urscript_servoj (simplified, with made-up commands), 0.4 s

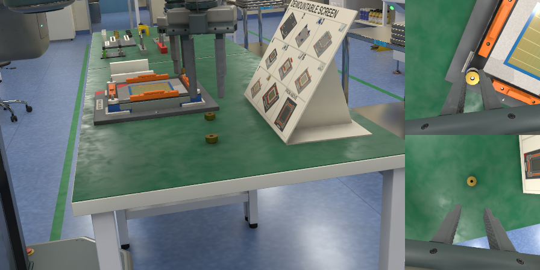R joints 92 76 -90 119 -89 91 -23, 477 -445 130, 0 0 -100, 91 -41 0, 46. L joints 92 32 -102 119 -94 80 -150, 504 113 65, 0 0 -100, -84 -55 0, 25. Torso joints 663. Base. Camera 299 -1424 385, 15 93 -33, 98 -19 -7
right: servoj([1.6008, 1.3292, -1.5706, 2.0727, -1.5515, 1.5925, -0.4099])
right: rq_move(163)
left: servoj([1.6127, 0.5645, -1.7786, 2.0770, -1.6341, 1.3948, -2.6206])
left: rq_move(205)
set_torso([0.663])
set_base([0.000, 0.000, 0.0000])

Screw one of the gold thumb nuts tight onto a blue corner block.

left: servoj([1.6129, 0.5661, -1.7795, 2.0814, -1.6395, 1.3912, -2.6591])
left: rq_move(255)
set_base([0.000, 0.000, -0.0002])
